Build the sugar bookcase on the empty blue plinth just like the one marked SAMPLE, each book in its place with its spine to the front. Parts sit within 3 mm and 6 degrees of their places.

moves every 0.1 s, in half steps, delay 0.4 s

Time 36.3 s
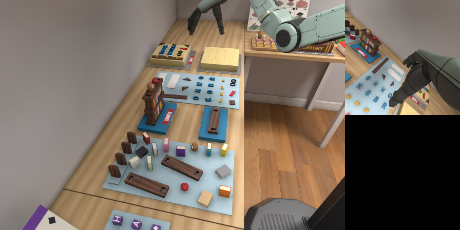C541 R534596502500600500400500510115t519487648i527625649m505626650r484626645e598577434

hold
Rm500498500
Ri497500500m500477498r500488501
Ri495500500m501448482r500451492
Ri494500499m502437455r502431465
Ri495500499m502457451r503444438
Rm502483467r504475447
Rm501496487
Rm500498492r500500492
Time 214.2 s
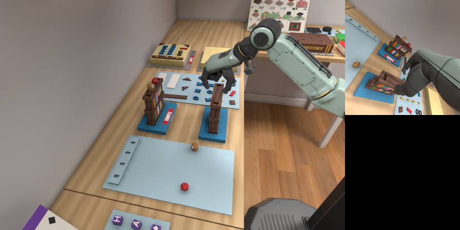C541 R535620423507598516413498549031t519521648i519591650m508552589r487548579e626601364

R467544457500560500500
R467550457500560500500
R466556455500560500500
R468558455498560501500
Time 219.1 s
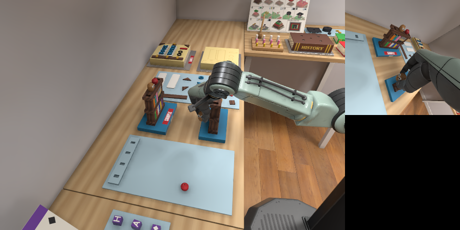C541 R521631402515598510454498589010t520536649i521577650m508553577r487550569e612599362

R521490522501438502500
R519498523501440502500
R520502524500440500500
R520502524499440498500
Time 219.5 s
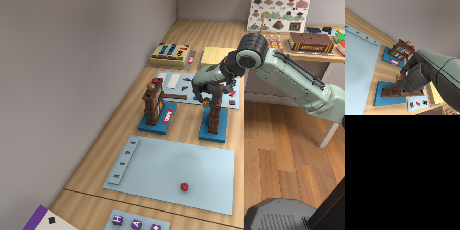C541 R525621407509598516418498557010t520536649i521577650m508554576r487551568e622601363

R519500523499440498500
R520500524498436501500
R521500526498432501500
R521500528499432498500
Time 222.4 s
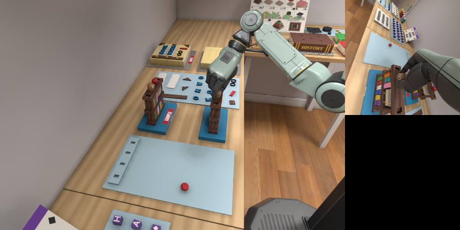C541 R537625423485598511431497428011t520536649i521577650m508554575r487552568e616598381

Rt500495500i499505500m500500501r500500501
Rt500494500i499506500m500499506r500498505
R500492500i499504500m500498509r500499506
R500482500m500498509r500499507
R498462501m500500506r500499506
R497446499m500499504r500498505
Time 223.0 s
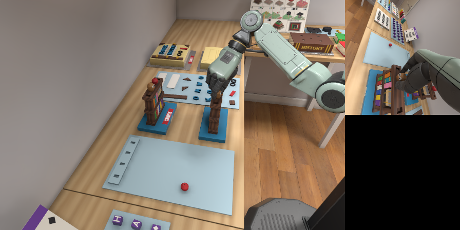C541 R537625423485598510431497428018t520531649i520582650m508554576r487551568e616598381

R497452493499502498500m500500503r500499503
R492470484499506498500
R477486457499514498500m500501502
R463498426497522497500
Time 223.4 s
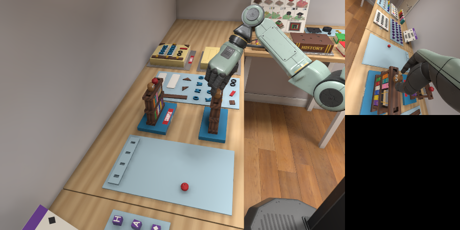C541 R537619422485598511431497428021t520528649i520585650m508552586r487549577e615597382

R452512403494528496500
R448526391494532496500
R445544390494534496500
R445562390492534497500
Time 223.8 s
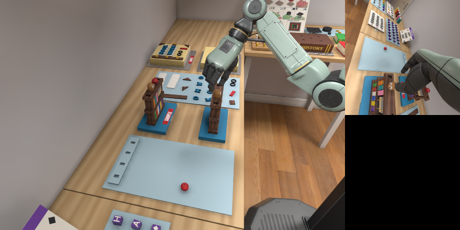C541 R534613416487599511425498433021t520528649i520585650m508552589r487548579e613597381

R448572391491532499500
R448576391492532501500
R448576391494534500500
R449576393494534500500
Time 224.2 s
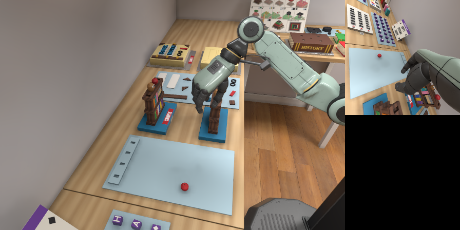C541 R522621392495599509411499454021t520528649i520585650m508552590r487548579e617600370

R451578401492530501500
R458580411493526503500
R470574439494518502500
R486566469497510503500
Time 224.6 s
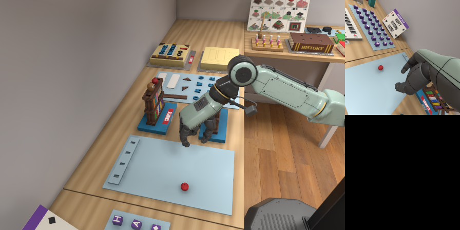C541 R511637368499600505402500478021t520528649i520585650m508552590r487548579e622601362

R494548490
R499528498
R500512500
R501506502500500500500
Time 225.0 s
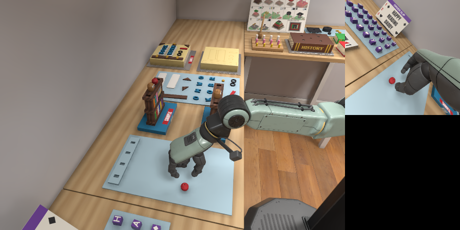C541 R503653351499600500400499495021t520528649i520585650m508552590r487548579e619601359

hold
R500500500
hold
R500504500
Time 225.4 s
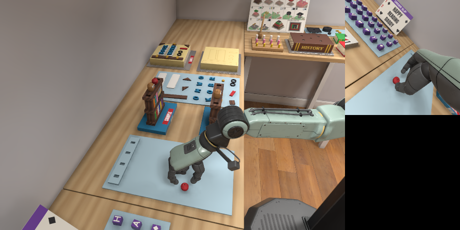C541 R502659351498600500400498496021t520528649i520585650m508552590r487548579e619601359

R500512500
R500522500
R500530500
R500530500
R500522500
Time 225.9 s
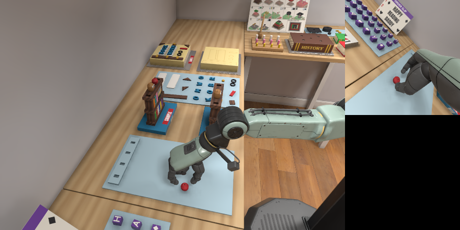C541 R502660351498600500400498496021t520528649i520585650m508552590r487548579e619601359

R500512500
hold
hold
Rt500501500i500498500
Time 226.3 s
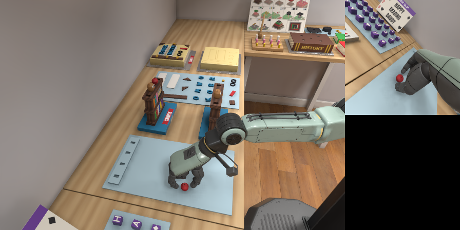C541 R502666351498600500400498496021t520528649i520585650m508552590r487548579e619601359

Rt500505500i501495500
Ri501494500
Rt500505500i501494500
Rt499505500i500494500
Ri500494500
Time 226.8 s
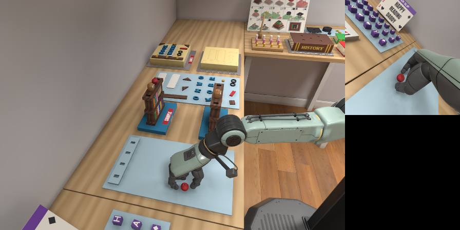C541 R502667351498600500400498496020t520528649i520584650m508552590r487548579e619601359

Rt500501499i500497499
Rt501506498i501493498m500500498r500500499
Rt502511497i502490497m500499496r500500496
Rt502513497i502488497
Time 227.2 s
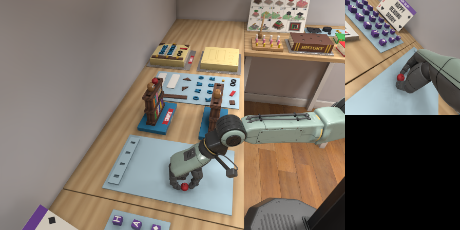C541 R502667351498600500400498496011t519534649i521577651m508552590r487548579e619601359

Rt502513497i502488496m500500496r500500496
R500496500m500500496r500500497
R500488500m500500496r500500497
R503466503t502513497m500500496r500501497
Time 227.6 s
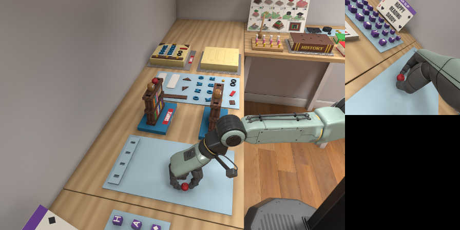C541 R502667351498600500400498496009t519535648i521575650m508552587r487549577e619601359

R505442509
R512422532500504500500m500500496r500501497
R525412561500506500500
R540408588499508498500m500501497r500501497
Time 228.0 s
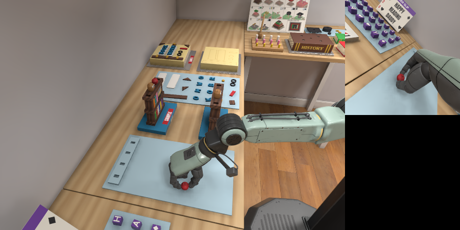C541 R503665351498600500400498496009t519535648i521575650m508552582r487549573e619601359

R548406608499512498500
R551406617499512498500
R554408619501512497500
R552406619501512497500
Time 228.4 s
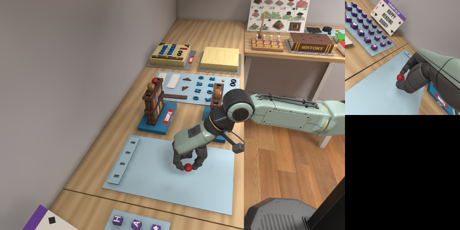C541 R507647360498600500400498499009t520535648i521575650m508552578r487550569e623601360

R551406617501512497500
R552414619501512497500
R553426621501512497500
R553452621501512497500
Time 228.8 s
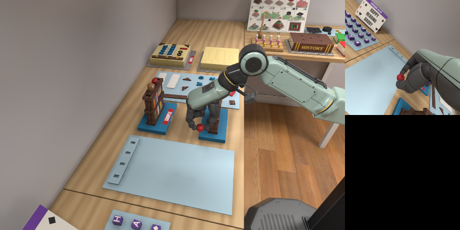C541 R518626385497600500400497508010t520535648i521575650m508553576r487551568e626601362

R551482617501512497500
R547512606501512497500
R540540588501510497500
R527556558
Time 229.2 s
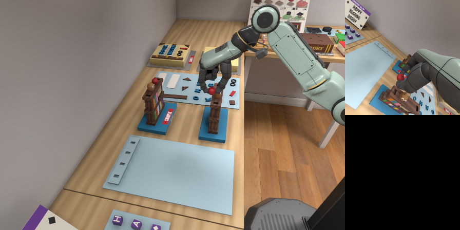C541 R530609411497600500401497516010t520535648i521575650m508553576r487551568e620600369

R513560527
R504548509502502499500
R501528502
R500512500
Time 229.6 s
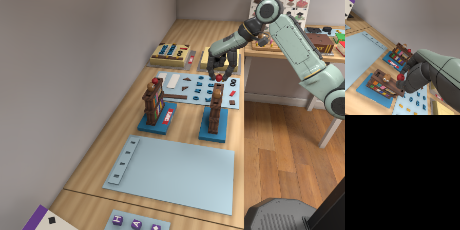C541 R539613433498600500403498524010t520535648i521575650m508553576r487551568e620600375

hold
hold
R500502500
R500504500503500501500
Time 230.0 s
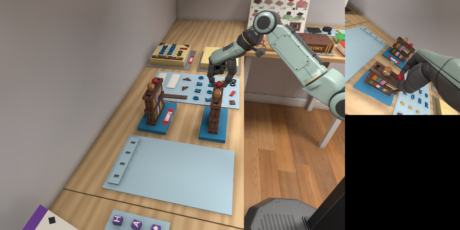C541 R540622435499600500403499524010t520535648i521575650m508553576r487551568e623600373

R500506500
R500508500503502501500
R500510500
R499510498
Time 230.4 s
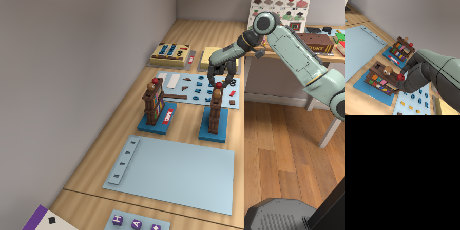C541 R540622435499600501403498524010t520535648i521575650m508553576r487551568e623600373

R499508498
R500504500
hold
hold
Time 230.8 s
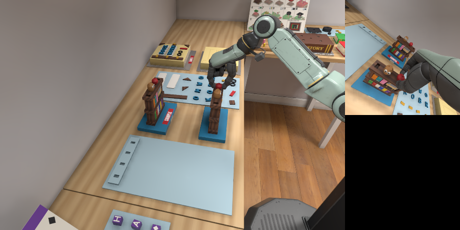C541 R540624435498600502403497525010t520535648i521575650m508553576r487551568e624601371

R500500500t502510498i501491498m500501499r500501500
R500502500t501503499i500497499m500501500
Rt500499500i500501500m500499500r500499500
Rm500499501r500499500
Rt500499500
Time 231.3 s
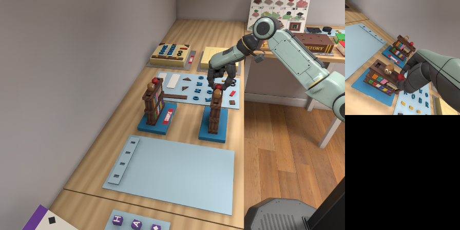C541 R540625435498600502403497525010t520535648i521575650m508553576r487551568e624601371

Rt500499500i500501500
Rt500497500i500503500
Rt500495500i499506500m500500504r500499503
R500492500t500496500m500500507r500499506
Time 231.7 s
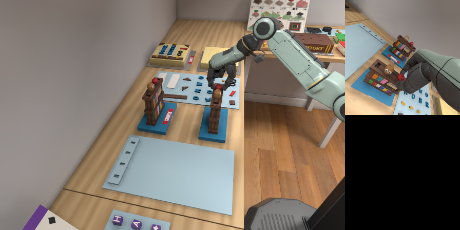C541 R540625435498600502403497525012t520534649i521577650m508553576r487550568e624601371

R500482500m500499508r500499509
R499458498m500500503r500499507
R496436491m499500503r500499505
R485422467m499500503r500500503
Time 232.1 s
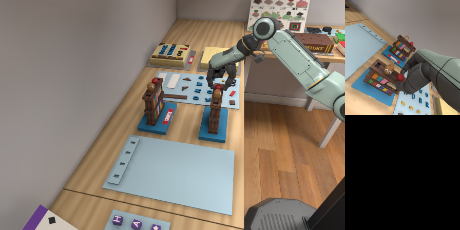C541 R540625435498600502403497525017t519530649i521580650m508553578r487550568e624601371

R472420442
R458440413499500498500m500500503r500500501
R449462393497500497500
R445482384m500501502
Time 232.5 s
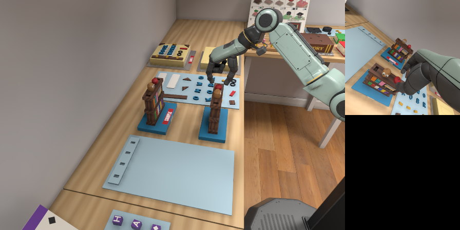C541 R540617434498600503403497525020t519528649i520583650m508552585r487548578e622600373

R445496384
R449502393497498499500
R457500409
R471500440
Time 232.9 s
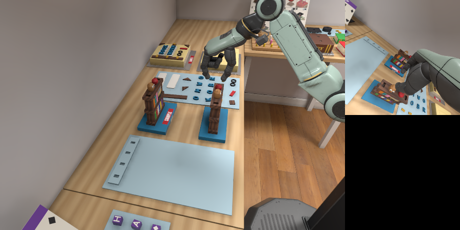C541 R531603416499600502403498525020t519528649i520584650m508552589r487548580e617600372

R484500470498500501500
R496500489
hold
R501500502498500501500
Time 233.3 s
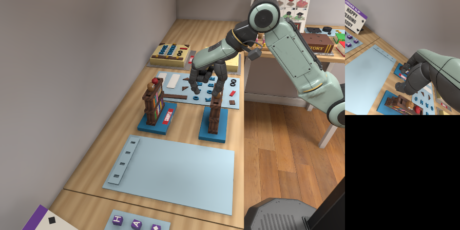C541 R520603393500600501403500525020t519528649i520584650m508553589r487548580e613599367

hold
hold
hold
hold
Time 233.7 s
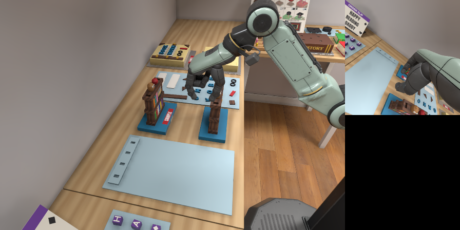C541 R518603389500600501403500525020t519528649i520584650m508553589r487548580e613599366

hold
hold
hold
hold
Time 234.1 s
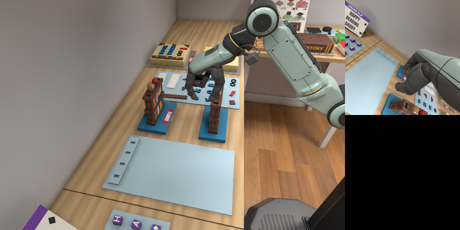C541 R518603389500600500403500525020t519528649i520584650m508553589r487548580e613599366

hold
hold
hold
hold
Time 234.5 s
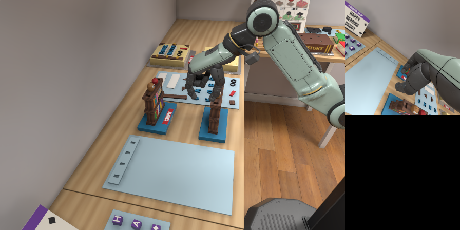C541 R518603389500600500403500525020t519528649i520584650m508553589r487548580e613599366

done
